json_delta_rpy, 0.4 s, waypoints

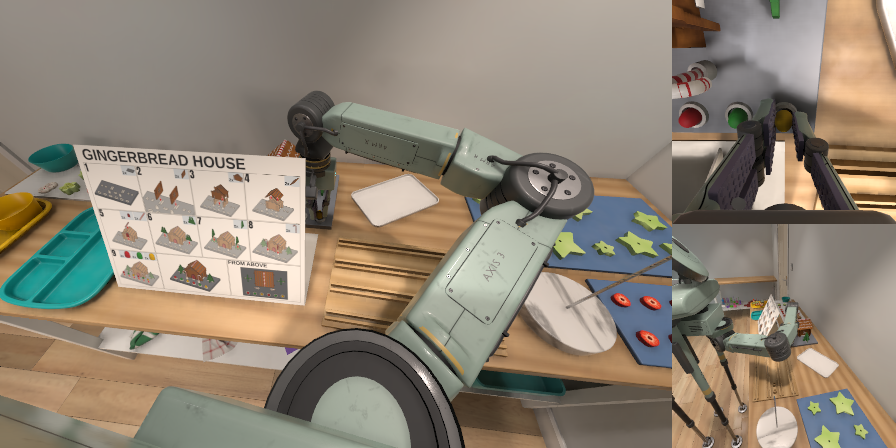R 632 151 899, 1 1 -100, 12 -99 -1, 16. Base. Head 13 50. Camera 231 17 1342, 63 14 -77, 22 -98 0

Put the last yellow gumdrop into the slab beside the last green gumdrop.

{"arm": {"position": {"x": 0.2, "y": -0.1, "z": -7.5}, "grip": 0.12}, "base": {"forward": 0.0, "left": 0.1, "turn_left": 0.0}}
